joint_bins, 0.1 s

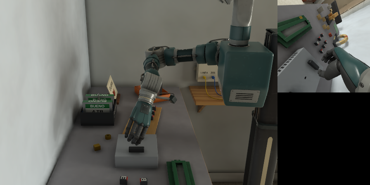R joints 81 16 -93 111 58 -51 -1, 424 190 114, 37 4 -93, -13 99 -1, 34, tips 15 22 124, 21 71 126, 4 71 125, -13 72 121, -28 74 110. Torso joints 650. Base. Camera 273 1168 690, 13 -92 -37, -99 -14 -1

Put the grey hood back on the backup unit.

129 128 128 128 129 128 128 92 128 128 128 128 128 128 128 128 128 128 128 128 128 128 128 127 128 128 128
